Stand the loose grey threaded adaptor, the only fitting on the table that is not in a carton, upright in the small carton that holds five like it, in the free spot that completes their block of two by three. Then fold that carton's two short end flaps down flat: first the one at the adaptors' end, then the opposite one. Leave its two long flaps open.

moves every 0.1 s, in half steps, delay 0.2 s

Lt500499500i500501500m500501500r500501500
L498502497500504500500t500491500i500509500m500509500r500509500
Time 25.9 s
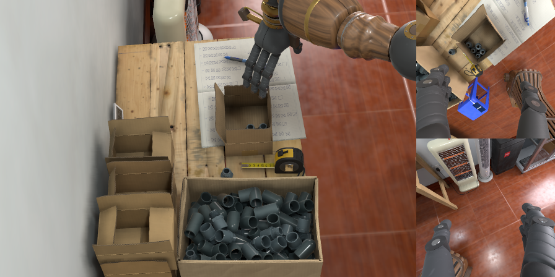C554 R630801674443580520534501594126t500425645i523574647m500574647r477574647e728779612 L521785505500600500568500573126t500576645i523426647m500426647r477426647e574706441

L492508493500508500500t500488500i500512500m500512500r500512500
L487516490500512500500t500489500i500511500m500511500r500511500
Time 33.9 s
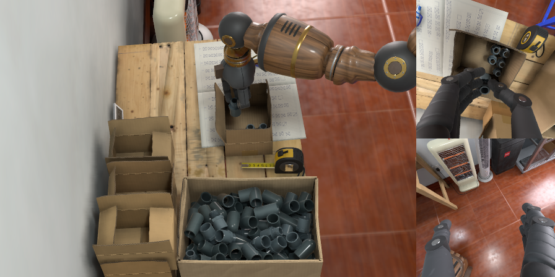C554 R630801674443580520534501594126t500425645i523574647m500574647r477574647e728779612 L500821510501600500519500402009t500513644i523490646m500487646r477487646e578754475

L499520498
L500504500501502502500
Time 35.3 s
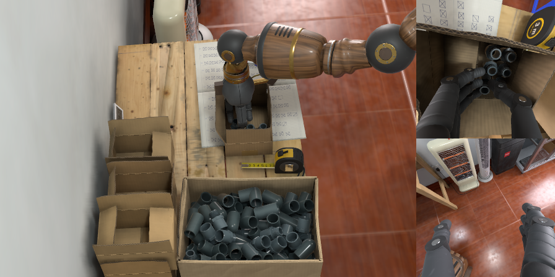C554 R630801674443580520534501594126t500425645i523574647m500574647r477574647e728779612 L500838509504599486512486402009t500513644i523490646m500487646r477487646e577757491

L499506498t500497499
Lt500499500m500501500r500501500
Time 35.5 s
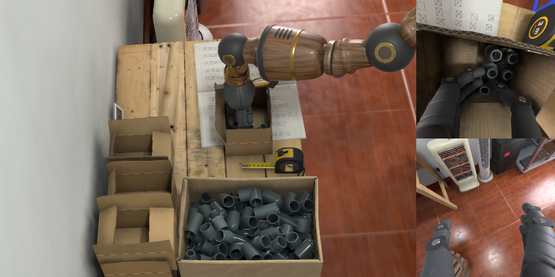C554 R630801674443580520534501594126t500425645i523574647m500574647r477574647e728779612 L501840508504599486512486402009t500513644i523490646m500487646r477487646e577758491

Lt500501500i500499500m500499500r500499500
Lt500502500i500497500m500497500r500498500
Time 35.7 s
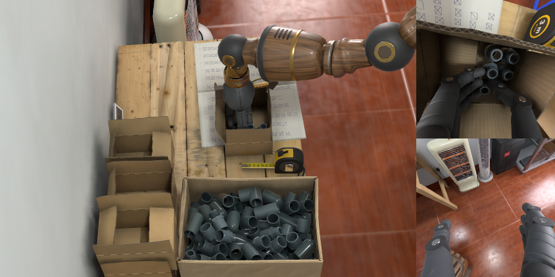C554 R630801674443580520534501594126t500425645i523574647m500574647r477574647e728779612 L500840508503599486512486402009t500513644i523490646m500487646r477487646e577757491

Lt500503500i500496500m500496500r500497500
Lm500497500r500497500
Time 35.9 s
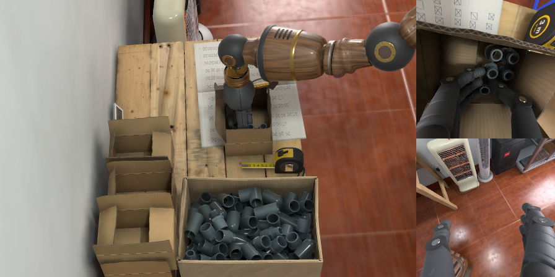C554 R630801674443580520534501594126t500425645i523574647m500574647r477574647e728779612 L500840508503599486512486402011t500514645i523489646m500486646r477486646e577757491

Lt500502500m500499500
Lt500502500i500498500
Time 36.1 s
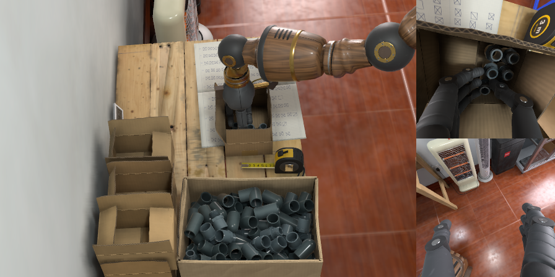C554 R630801674443580520534501594126t500425645i523574647m500574647r477574647e728779612 L500840508503599486512486402015t500516645i523487646m500484646r477485646e577757491

Li500498501
Li500498501m500499500
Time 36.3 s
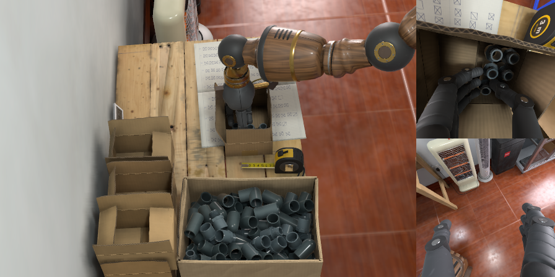C554 R630801674443580520534501594126t500425645i523574647m500574647r477574647e728779612 L500840508503599486512486402016t500517645i523486646m500484646r477483646e577757491

Lt500501500i500498501
hold
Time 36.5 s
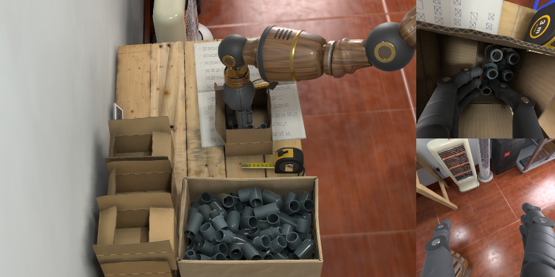C554 R630801674443580520534501594126t500425645i523574647m500574647r477574647e728779612 L500840508503599486512486402017t500518645i523485646m500484646r477483646e577757491

hold
L500482500
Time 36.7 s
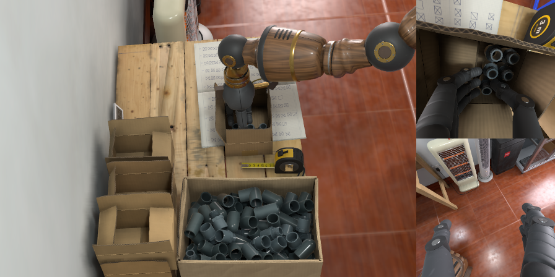C554 R630801674443580520534501594126t500425645i523574647m500574647r477574647e728779612 L500840508503599486512486402018t500518645i523484647m500483646r477483646e577757491

L500462500
L500440500
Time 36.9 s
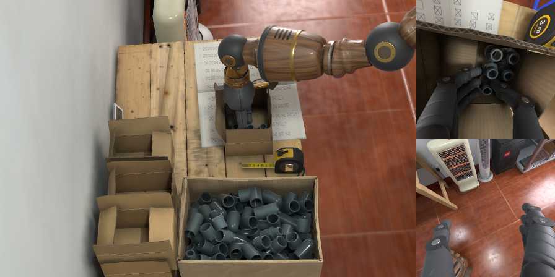C554 R630801674443580520534501594126t500425645i523574647m500574647r477574647e728779612 L500839508503599486512486402018t500518645i523484647m500483646r477483646e577757491

L502426499501500502500t500505500i500495500m500496500r500496500
L500428490506502508500i500494500m500495500r500495500
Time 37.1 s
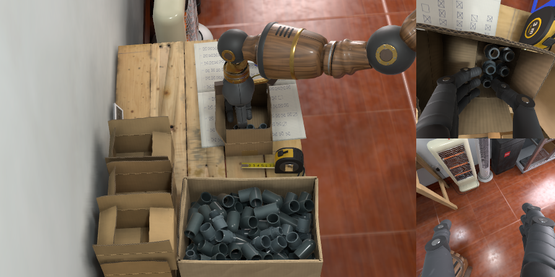C554 R630801674443580520534501594126t500425645i523574647m500574647r477574647e728779612 L500833508503599486512486402018t500518645i523484647m500483646r477483646e577757487

L502440479509504516500t500505500
L502460473514504525500
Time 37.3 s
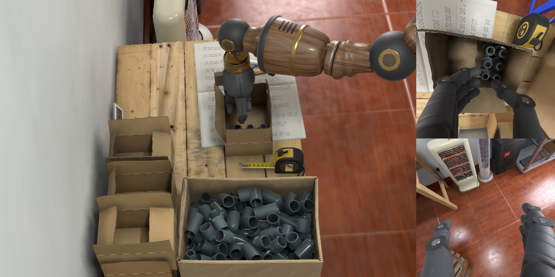C554 R630801674443580520534501594126t500425645i523574647m500574647r477574647e728779612 L500824508500599488511488401023t500521645i523480647m500480646r477481646e578756480

L503480470516504528500
L504494469517506530500
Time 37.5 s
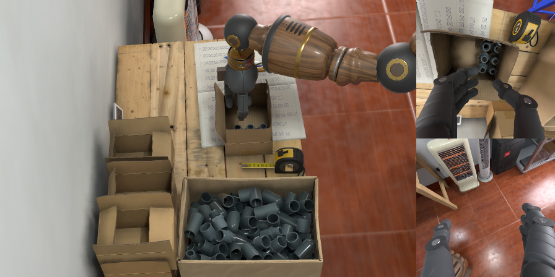C554 R630801674443580520534501594126t500425645i523574647m500574647r477574647e728779612 L500819505490599493511494401027t500523645i523478647m500478646r477479647e581753469

L503500470518506531500
L503502470520506530500
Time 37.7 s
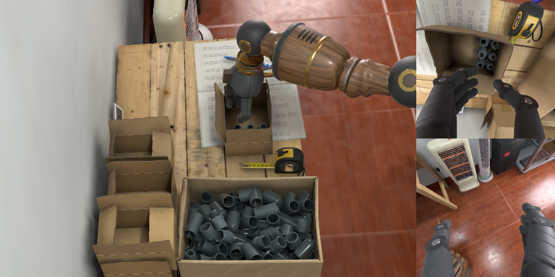C554 R630801674443580520534501594126t500425645i523574647m500574647r477574647e728779612 L500819501479598499509501400028t500524645i523478647m500478646r477478647e585748457

L503502470519506528500
L502502473515504526500
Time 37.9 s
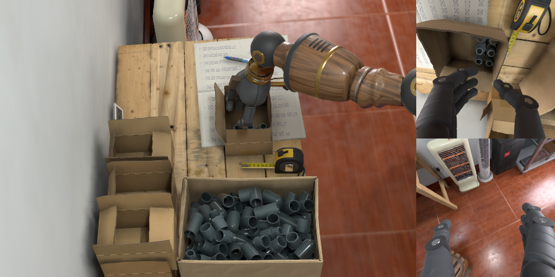C554 R630801674443580520534501594126t500425645i523574647m500574647r477574647e728779612 L500819498468594507506509401028t500524645i523478647m500478646r477478647e587741447

L502502479512504523500
L500500487508502514500
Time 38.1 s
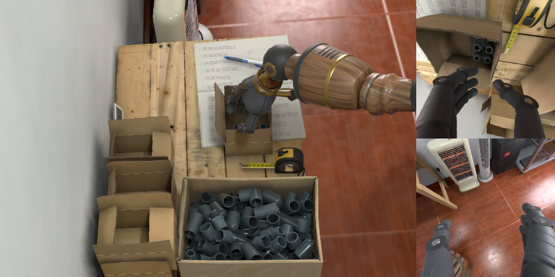C554 R630801674443580520534501594126t500425645i523574647m500574647r477574647e728779612 L501819495456589514503516401028t500524645i523478647m500478646r477478647e588734440

hold
hold
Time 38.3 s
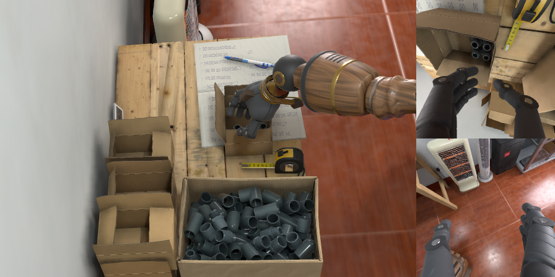C554 R630801674443580520534501594126t500425645i523574647m500574647r477574647e728779612 L501819494453587516501519402028t500524645i523478647m500478646r477478647e589730438

hold
L500518500
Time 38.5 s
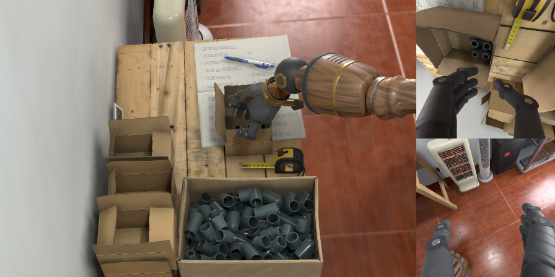C554 R630801674443580520534501594126t500425645i523574647m500574647r477574647e728779612 L500819494453587516501519402028t500524645i523478647m500478646r477478647e589730438

L500536500
L500538503
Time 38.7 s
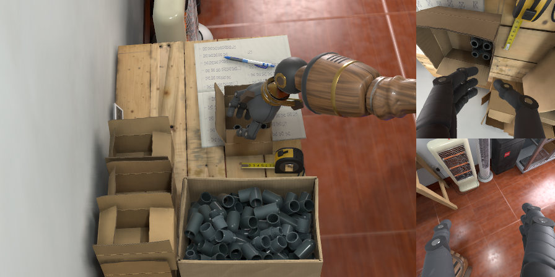C554 R630801674443580520534501594126t500425645i523574647m500574647r477574647e728779612 L500821494453587516501519402028t500524645i523478647m500478646r477478647e590732438

L500532510
L501514524
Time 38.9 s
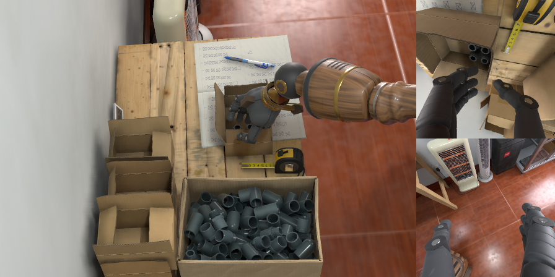C554 R630801674443580520534501594126t500425645i523574647m500574647r477574647e728779612 L500826494453587516501519402028t500524645i523478647m500478646r477478647e592738441

L500500540
L500504550
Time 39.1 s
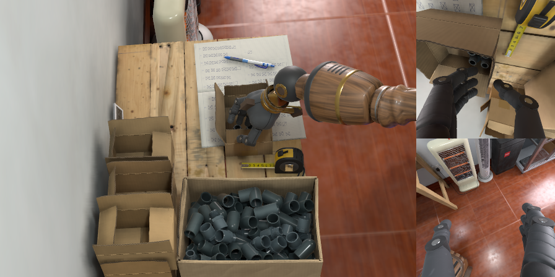C554 R630801674443580520534501594126t500425645i523574647m500574647r477574647e728779612 L500827496453587516501519402028t500524645i523478647m500478646r477478647e593743443

L500516553
L500522543
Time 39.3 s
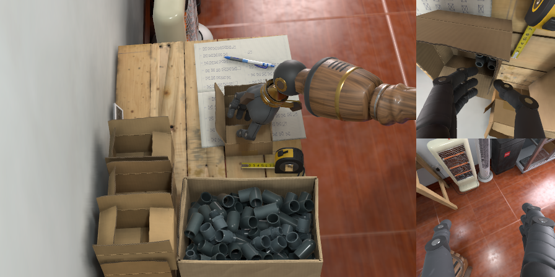C554 R630801674443580520534501594126t500425645i523574647m500574647r477574647e728779612 L500828502453587516501519402029t500524645i523478647m500478646r477478647e594747447

L500524527
L500524517
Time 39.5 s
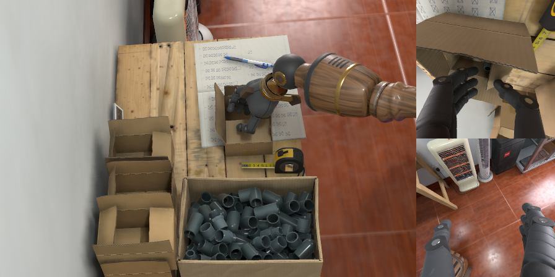C554 R630801674443580520534501594126t500425645i523574647m500574647r477574647e728779612 L500830507453587516501519402029t500524645i523478647m500478646r477478647e595753452

L501522512
L501512504
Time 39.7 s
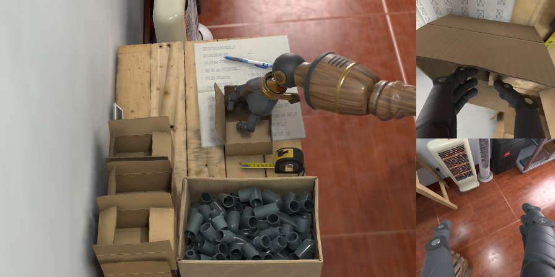C554 R630801674443580520534501594126t500425645i523574647m500574647r477574647e728779612 L500834510453587516501519402029t500524645i523478647m500478646r477478647e596756455

hold
hold
